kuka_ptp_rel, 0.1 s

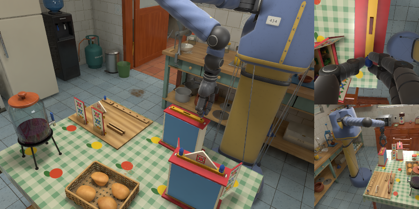R joints 100 42 -116 121 -71 -4 -7, 624 -205 294, 0 -1 -100, -99 10 0, 4, tips 0 -14 177, 15 13 178, -15 14 178. Torso joints 901. Base. Camera 1488 10 880, -74 -40 -55, -51 86 6

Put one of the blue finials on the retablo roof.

PTP_REL {A1 -0.01, A2 -0.10, A3 0.03, A4 -0.03, A5 -0.04, A6 0.02, A7 0.08}
GRIP(0.0)
